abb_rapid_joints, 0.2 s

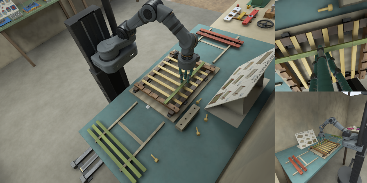R joints -73 66 46 85 -15 57 -38, 531 204 56, -1 0 -100, 50 -87 0, 30. Torso joints 763. Base. Camera 897 -393 869, -53 33 -78, 70 69 -18
MoveAbsJ [-73.0,65.9,46.4,85.0,-15.2,57.2,-38.2], vmax, fine, tool0;
g_MoveTo 29.7;
Set_torso [762.8];
Set_base [0.0,0.0,0.0];

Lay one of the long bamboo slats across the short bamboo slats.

MoveAbsJ [-73.0,65.7,47.0,84.8,-15.1,56.7,-37.8], vmax, fine, tool0;
g_MoveTo 19.8;
